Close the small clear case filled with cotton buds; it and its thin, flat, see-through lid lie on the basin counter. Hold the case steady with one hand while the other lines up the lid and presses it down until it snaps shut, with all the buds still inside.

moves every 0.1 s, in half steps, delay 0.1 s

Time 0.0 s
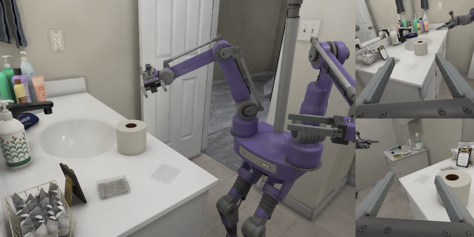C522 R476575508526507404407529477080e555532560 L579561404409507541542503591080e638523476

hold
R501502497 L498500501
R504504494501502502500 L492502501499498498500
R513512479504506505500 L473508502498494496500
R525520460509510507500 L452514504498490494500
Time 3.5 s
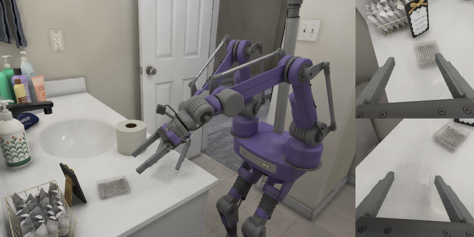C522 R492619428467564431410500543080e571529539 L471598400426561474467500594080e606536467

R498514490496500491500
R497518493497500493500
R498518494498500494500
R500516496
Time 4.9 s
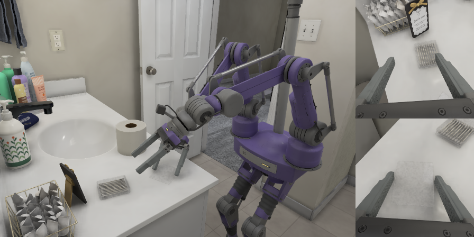C522 R492624426470564429410506543080e568531536 L471598400426561474467500594080e606536467

R502504499
R502504499502500504500
R500504500503500503500
R500506500503500503500
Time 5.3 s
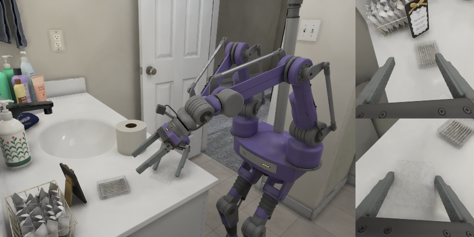C522 R493624426468564430410502543080e568531535 L471598400426561474467500594080e606536467

hold
R500504500
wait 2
R500502500
R500502500500498500496
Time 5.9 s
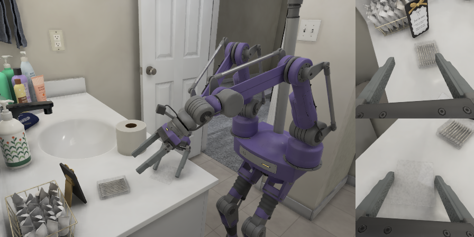C522 R493625426467564431410500543080e568531535 L471598400426561474467500594080e606536467

R500500500
hold
hold
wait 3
R500498500 L499504503
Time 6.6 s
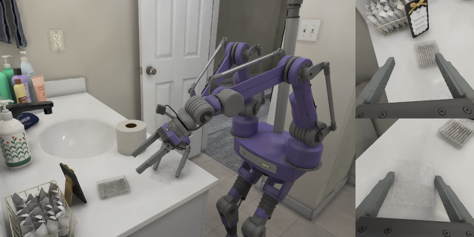C522 R493625426467564430409500542079e568531535 L471598400426561474467500594080e606536467

R500494500 L497510508
R502484504500492500500 L493522516
R502476510500482500500 L490534523
R501478519500472500500 L487544531
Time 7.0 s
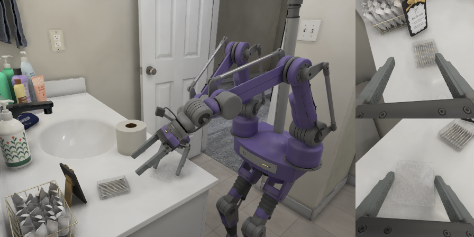C522 R493622426470564429408500539079e569530536 L470602402425561474467500594080e605537467

R503484523500464500500 L485550532500498500500
R501488523500464500500 L488552529
R501492523500472500500 L490550523
R501496517500482500500 L493540516
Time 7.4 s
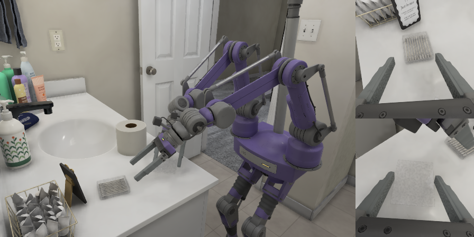C522 R493619431488564424401500515079e567530539 L468612409426561473466500594080e602538468

R501498508500492500500 L497532508
L498520505
R501500502 L499510503
hold
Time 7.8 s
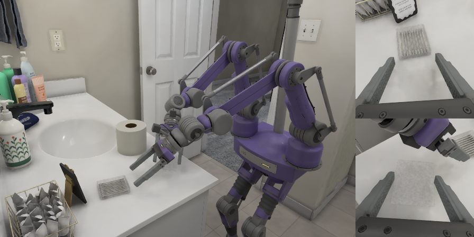C522 R493618433492564424400500510079e566530540 L467618411426561473466500594080e600540467

hold
hold
L499504498
L497510499
L495518498
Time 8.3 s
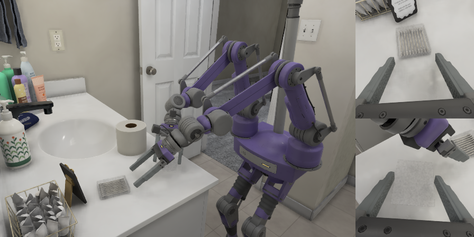C522 R493618433492564424400500510079e567530540 L467619411426561473466500594080e599540467

L493524499
L495524498
L497518499
L497510499
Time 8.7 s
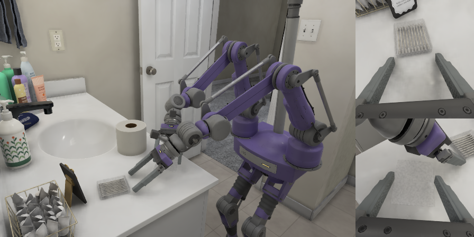C522 R493618433492564424400500510079e567530540 L466624410426561473466500594080e597542466

L500506500
hold
hold
L497500499
L492500497
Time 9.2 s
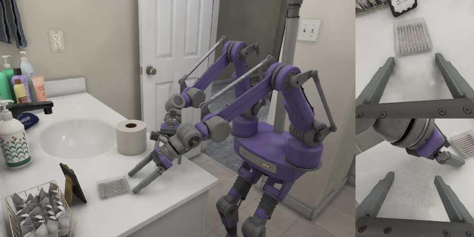C522 R493618433492564424400500510079e567530540 L465625410425561473466500594080e597543466

L487500495
L487498495
L487500495
L490500497
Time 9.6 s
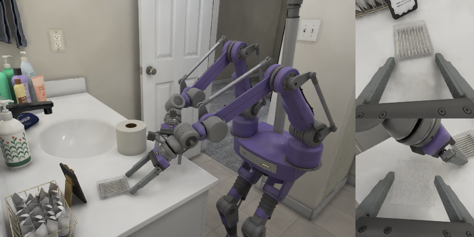C522 R493618433492564424400500510079e567530540 L463625409426561473466500594080e595545465

L495500498
L497500499
hold
L500500500500498500496
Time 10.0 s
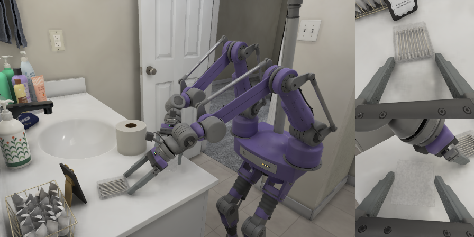C522 R493618433492564424400500510079e567530540 L462625409426561473466500594080e594546465

hold
hold
L500500500500500500496
hold
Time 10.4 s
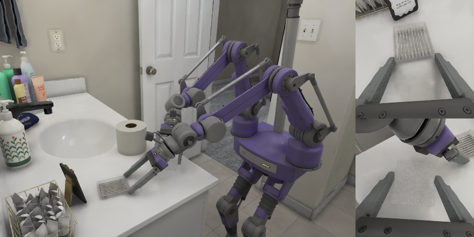C522 R493618433492564424400500510079e567530540 L462625409426561473465500594078e594546465

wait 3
L502500499500502500500
L505500496500504500500
L513500490500510500500
R499500498500498500500 L524500486502516499500
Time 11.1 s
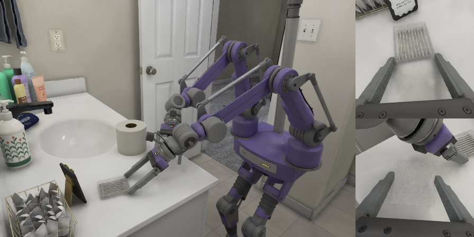C522 R493618433492564424400500510079e567530540 L462625408425561474468500595078e594545465

L535500479501524497500
R498500496500496500500 L542502476499532498500
R499500492500490500500 L546502475500536500500
R498500486500482500500 L547500477500536500500
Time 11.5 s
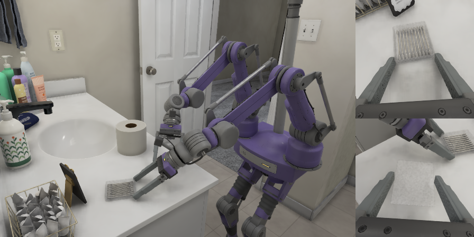C522 R493618433494564424400500507079e566530539 L470625404422562489487500599078e598544461

R496498480500476500500 L544500480500538500500
R495498476499472498500 L541502483500538500500
R495500476499470498500 L540500486500538500500
R496498476500470500500 L541500490500536500500
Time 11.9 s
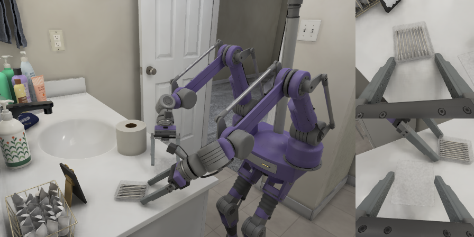C522 R492618428509564424401500488079e560534535 L480625399422562511515500599078e601546455

R496498476500470500500 L538502493500536500500
R496498476500470500500 L538500497500538500500
R495500476500470500500 L535500501500538500500
R495500476500470500500 L534500503502536499500
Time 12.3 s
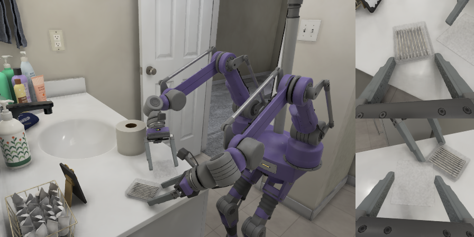C522 R492618423526565428406500466079e552542530 L488624398428562532541501591078e601550448

R495498476498470501500 L532500509502536499500
R495498476498470501500 L531500511500538500500
R495498478500470500500 L528500516500536500500
R496498480500472500500 L525500518500534500500
